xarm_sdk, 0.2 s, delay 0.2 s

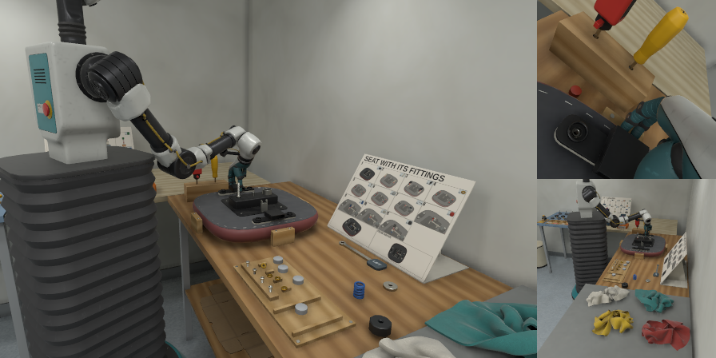R 557 -49 66, 0 -1 -100, 37 93 -1, 62, tips 15 9 124, 23 86 125, 6 85 125, -10 41 58, -22 41 53. Base. Camera -408 -1043 473, 74 62 -26, 65 -76 2
arm.set_servo_cartesian([557.2, -49.4, 66.3, -179.7, 0.1, 158.2])
arm.set_gripper_position(545)
arm.move_thumb(14.9, 8.9, 124.1)
arm.move_index(23.5, 85.5, 125.4)
arm.move_middle(6.3, 85.4, 124.9)
arm.move_ring(-9.9, 41.4, 57.8)
arm.move_little(-21.9, 40.6, 52.7)
base.move(0.0, 0.0, 0.0)

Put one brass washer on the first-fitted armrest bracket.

arm.set_servo_cartesian([557.7, -50.0, 72.9, -179.7, 0.2, 158.2])
arm.set_gripper_position(560)
arm.move_thumb(14.9, 7.9, 124.1)
arm.move_index(23.5, 86.5, 125.3)
arm.move_middle(6.3, 86.5, 124.9)
arm.move_ring(-9.9, 40.4, 63.4)
arm.move_little(-20.7, 39.0, 59.2)
base.move(-0.1, -0.2, 0.0)
